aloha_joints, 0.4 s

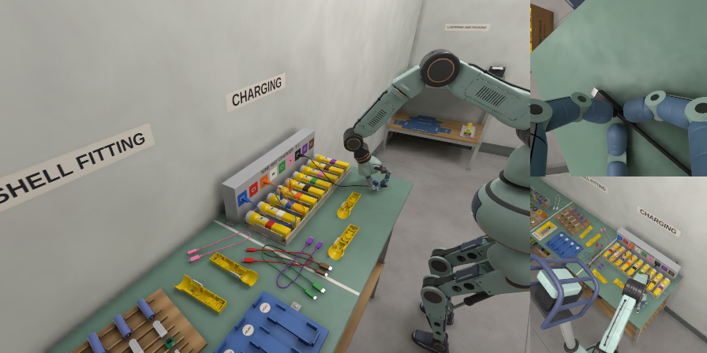R joints -15 49 90 -11 66 -7, 391 79 5, -47 -27 -84, 73 42 -54, 13, tips 0 -14 133, 14 6 133, -13 6 133. Torso joints 268. Base. Camera 192 1131 679, 51 -67 -53, -81 -59 -4
[-0.264, 0.856, 1.565, -0.194, 1.146, -0.123, 0.09, 0.000, -0.014, 0.133, 0.014, 0.006, 0.133, -0.013, 0.006, 0.133, 0.268, 0.000, 0.000, 0.000]

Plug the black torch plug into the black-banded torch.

[-0.264, 0.866, 1.560, -0.197, 1.150, -0.121, 0.01, 0.000, -0.010, 0.132, 0.009, 0.005, 0.133, -0.008, 0.005, 0.133, 0.268, 0.000, 0.000, 0.000]
